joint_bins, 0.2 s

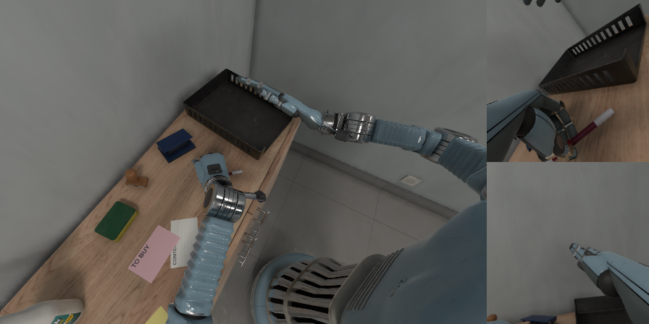R joints 18 55 -23 131 15 -33 88, 526 -80 998, 23 75 -62, 94 -1 33, 54, tips 57 141 61, 29 204 87, 5 218 92, -19 206 88, -44 175 77. L joints 36 41 -37 116 26 -67 31, 542 60 841, 1 5 -100, -89 45 1, 5, tips 13 -77 125, 25 -98 127, 7 -98 127, -11 -97 123, -28 -97 106. Torso joints 362. Camera 281 226 1448, 35 -37 -86, -66 -75 6

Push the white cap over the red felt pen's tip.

128 128 128 128 128 128 128 127 128 128 128 128 128 128 128 128 128 128 128 128 128 128 128 127 122 121 121 116 133 125 1 128 128 128 128 128 128 128 128 128 128 128 128 128 128 128 128
